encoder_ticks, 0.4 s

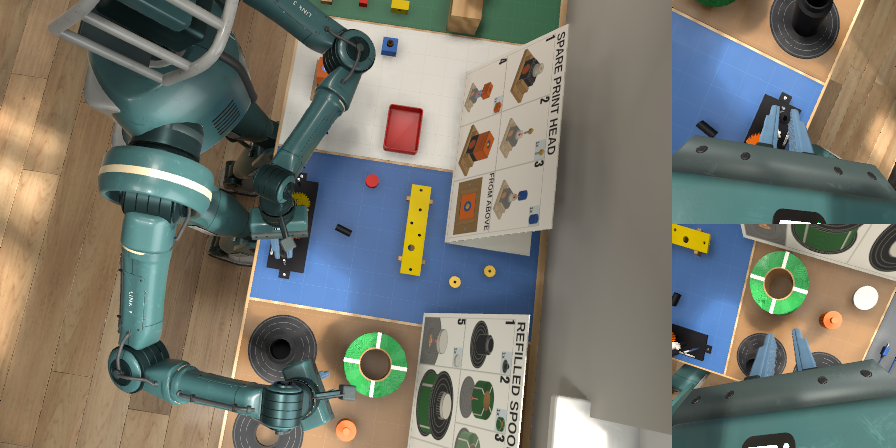R joints -9 61 32 106 75 -99 153, 378 -488 172, 29 17 -94, 50 -87 0, 24. L joints 65 -14 -93 98 -128 74 35, 245 -241 97, 9 -44 -90, -98 -22 1, 14. Torso joints 372. Base. Camera 382 -445 1368, -3 22 -98, 99 16 1
1948,2738,2409,3256,2905,922,3788,24,2791,1890,984,3164,590,2888,2451,14,372,0,0,2048

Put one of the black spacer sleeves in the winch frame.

1948,2738,2410,3256,2905,922,3788,24,2789,1879,983,3148,590,2885,2447,8,372,0,0,2048
